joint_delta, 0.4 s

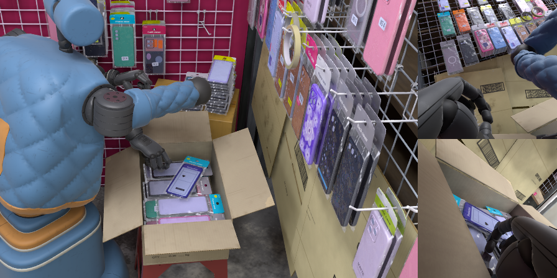R joints 104 4 -127 120 -94 108 28, 382 -172 558, 4 -24 -97, 8 -97 24, 12, tips 17 27 106, 26 67 109, 6 44 69, -13 41 61. L joints 36 40 -41 130 60 -18 -2, 497 7 729, 23 -79 -57, -46 43 -78, 0, tips 17 -39 107, 24 -50 109, 6 -44 71, -13 -40 63. Torso joints 93. Camera -500 -1155 1684, 61 52 -60, 68 -73 6

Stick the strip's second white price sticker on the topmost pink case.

R491489492484503505499499t500499501i500497499m500500501r500500500 L500500501500500499501500t500499500i500502499m500500500r500500500
